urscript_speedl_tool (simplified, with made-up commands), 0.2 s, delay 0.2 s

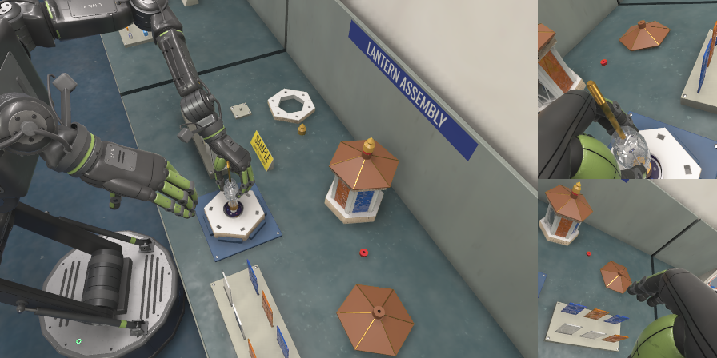R -183 530 362, 0 100 0, 100 0 10, 96, tips 15 -12 123, 21 106 124, 4 106 125, -13 107 122, -28 104 102. L -97 836 605, -12 94 -33, -95 -1 32, 30, tips 15 -25 124, 24 -70 126, 6 -70 125, -10 -41 57, -22 -42 51. Base. Camera 1731, 0 80 61, 100 0 0

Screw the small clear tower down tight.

right: speedl(in_tool([-0.001, -0.002, 0.000, 0.00, 0.00, 0.00]), a=5)
right: rq_move(0)
right: set_thumb([0.000, 0.000, 0.000])
right: set_index([0.000, 0.000, 0.000])
right: set_middle([0.000, 0.000, 0.000])
right: set_ring([0.000, 0.000, 0.000])
right: set_little([0.000, 0.000, 0.000])
left: speedl(in_tool([-0.002, -0.006, -0.005, -0.26, -0.02, 0.73]), a=5)
left: rq_move(218)
left: set_thumb([0.004, -0.014, 0.000])
left: set_index([-0.004, 0.007, -0.001])
left: set_middle([0.000, 0.006, 0.000])
left: set_ring([0.000, 0.000, 0.000])
left: set_little([0.000, 0.000, 0.000])
set_base([0.000, 0.000, 0.00])
